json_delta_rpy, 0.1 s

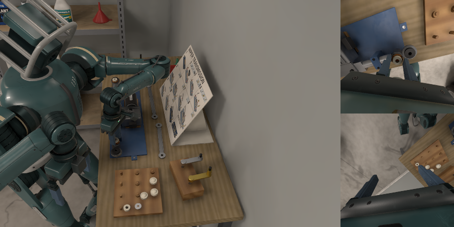R 339 -261 257, -1 0 -100, 0 100 0, 110. L 259 79 84, 0 0 -100, 1 -100 0, 33. Base. Camera 736 -623 928, -26 72 -65, 93 37 4

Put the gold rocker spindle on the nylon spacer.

{"left": {"position": {"x": -0.1, "y": 0.0, "z": 4.4}, "rotation": {"roll": 0.0, "pitch": 0.1, "yaw": 0.2}}}
